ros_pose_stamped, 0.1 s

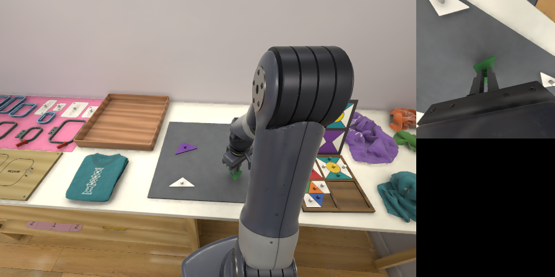R 390 -88 68, 1 0 -100, -41 91 0, 10. Base. Camera 18 131 690, 66 -19 -73, -28 -96 0
pose: {position: {x: 0.3900, y: -0.0879, z: 0.0684}, orientation: {x: -0.210, y: 0.978, z: 0.000, w: 0.005}}
gripper: {position: 0.0102}
base: {forward: 0.0000, left: 0.0000, turn_left: 0.000}

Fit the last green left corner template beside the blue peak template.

pose: {position: {x: 0.3613, y: -0.1344, z: 0.0681}, orientation: {x: -0.146, y: 0.989, z: -0.005, w: 0.003}}
gripper: {position: 0.0000}
base: {forward: 0.0000, left: -0.0001, turn_left: 0.000}
